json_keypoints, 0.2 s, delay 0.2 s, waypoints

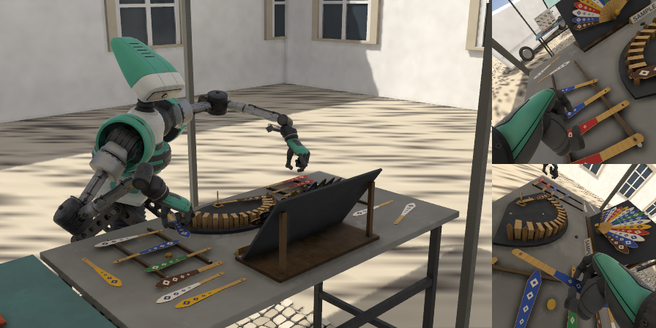R 300 -423 95, -7 12 -99, 84 54 1, 9, tips 18 30 106, 18 63 108, 6 43 69, -10 41 61, -21 40 55. L 598 264 74, -8 -11 -99, -75 66 -1, 17, tips 17 -25 106, 17 -70 107, 6 -43 74, -10 -40 66, -22 -39 59. Base. Camera 778 -1952 757, -16 95 -28, 99 17 -1
{"right": {"points": [307.7, -437.2, 214.1, 287.6, -431.0, 95.1, 311.6, -415.7, 95.3], "thumb": [17.8, 29.8, 106.4], "index": [18.3, 63.1, 108.2], "middle": [6.1, 43.4, 68.8], "ring": [-10.0, 41.5, 60.9], "little": [-21.5, 39.9, 55.4]}, "left": {"points": [607.8, 277.6, 192.5, 583.9, 276.1, 73.5, 611.5, 252.0, 73.9], "thumb": [16.9, -24.7, 106.2], "index": [17.3, -69.6, 107.5], "middle": [6.1, -43.2, 74.1], "ring": [-10.1, -39.9, 65.8], "little": [-21.6, -39.2, 59.1]}, "base": [0.0, 0.0, 0.000]}

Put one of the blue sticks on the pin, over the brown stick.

{"right": {"points": [347.0, -316.8, 211.5, 326.8, -315.4, 92.6, 342.0, -295.4, 92.9], "thumb": [17.4, 31.2, 105.3], "index": [18.7, 59.8, 106.8], "middle": [6.1, 43.4, 68.7], "ring": [-10.2, 40.7, 61.5], "little": [-21.1, 39.9, 55.4]}, "left": {"points": [615.0, 287.4, 156.7, 591.4, 286.5, 37.6, 619.4, 262.3, 38.0], "thumb": [16.9, -23.7, 106.3], "index": [17.3, -69.6, 107.4], "middle": [6.1, -43.3, 73.6], "ring": [-9.7, -39.9, 65.5], "little": [-21.2, -39.0, 58.4]}}
